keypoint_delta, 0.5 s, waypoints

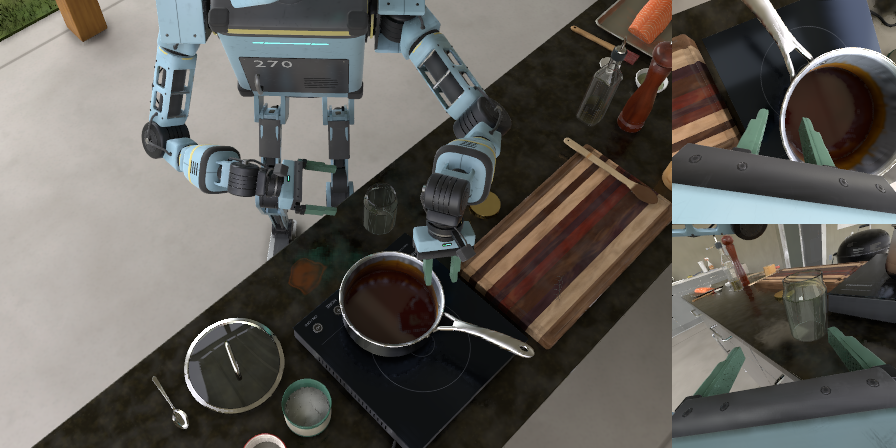R -14 1350 923, 98 22 1, 1 1 -100, 110. L 210 1243 637, 4 94 -33, -99 -1 -14, 42. Camera 1421, 0 85 52, 100 0 0

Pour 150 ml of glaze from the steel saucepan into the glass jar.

R516500491504504486496504502 L500512498506500501494500499
